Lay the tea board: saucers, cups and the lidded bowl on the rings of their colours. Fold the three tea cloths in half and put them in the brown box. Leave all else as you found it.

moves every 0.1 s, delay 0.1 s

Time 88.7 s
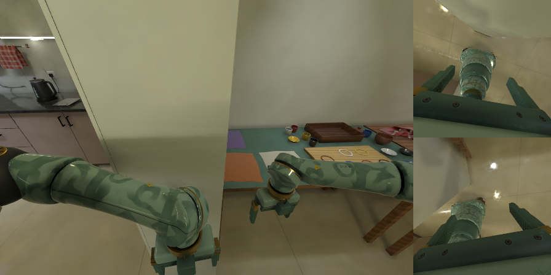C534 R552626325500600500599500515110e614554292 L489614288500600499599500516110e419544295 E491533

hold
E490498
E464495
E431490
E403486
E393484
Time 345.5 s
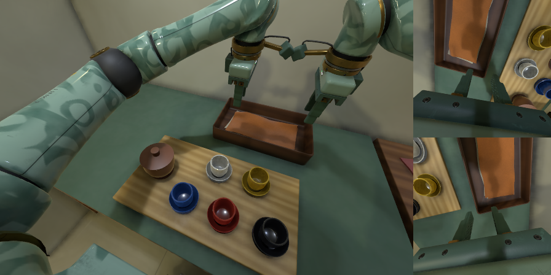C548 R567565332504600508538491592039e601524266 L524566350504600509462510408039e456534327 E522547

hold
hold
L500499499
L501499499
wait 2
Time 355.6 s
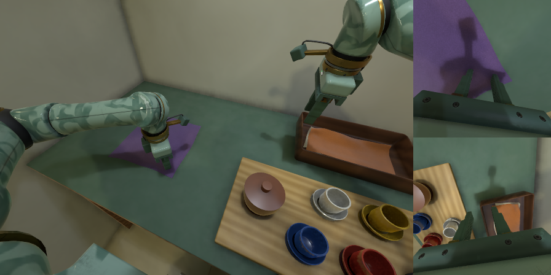C548 R567565332504600508538491592039e601524266 L467610324500600501537501407039e396556310 E522547

L511501474499500499500
L511501475
L511501475
L510501477
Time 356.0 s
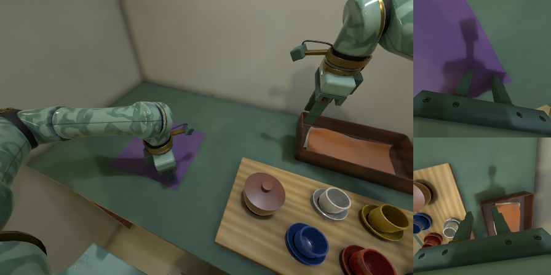C548 R567565332504600508538491592039e601524266 L471610315500600500537500407039e398557311 E522547

L509501480
L507501484
L505501488
L503501493
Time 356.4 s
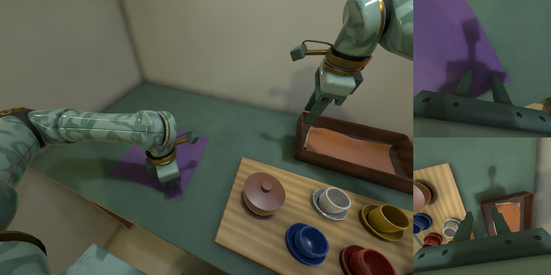C548 R567565332504600508538491592039e601524266 L474610308500600500537500407039e402559313 E522547

hold
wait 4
L501501497
L503501495
L505501492
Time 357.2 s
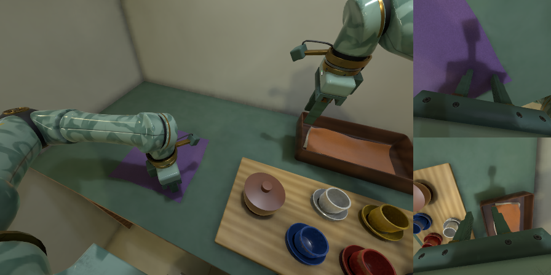C548 R567565332504600508538491592039e601524266 L475610306500600500537500407039e403559314 E522547

L506501490
L506501489
L506501490
L505501492
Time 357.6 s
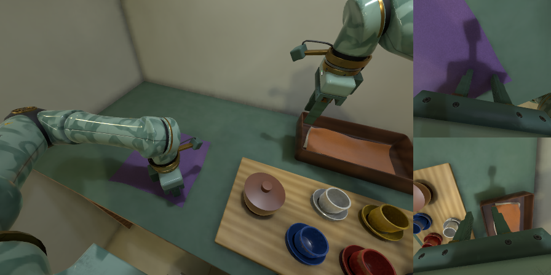C548 R567565332504600508538491592039e601524266 L477610303500600500537500407039e405560315 E522547

hold
hold
hold
L500492499
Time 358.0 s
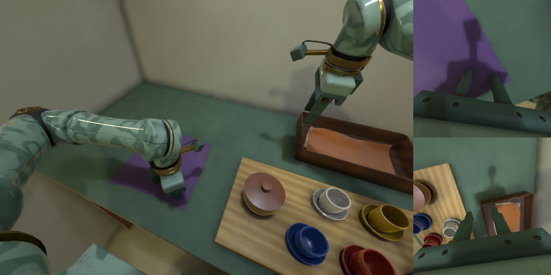C548 R567565332504600508538491592039e601524266 L478610302500600500537500407039e407560316 E522547

L500483499
L497475503500501500500
R498500499 L492474507500504500504
R490501498 L484477516500510500500
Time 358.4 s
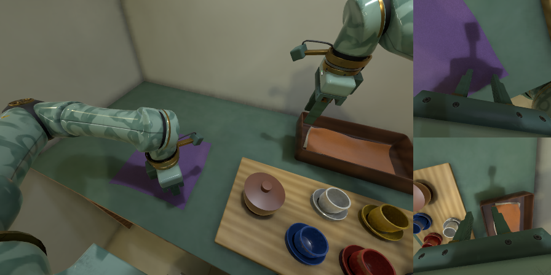C548 R567565332504600508538491592039e601524266 L477603303501600500536500407039e406556317 E522547

R480502496499499500504 L476483523500515500505
R469503494 L471486527500518500500
R461504493498499501503 L470487528501518501503
R454506492 L470487528501518501500
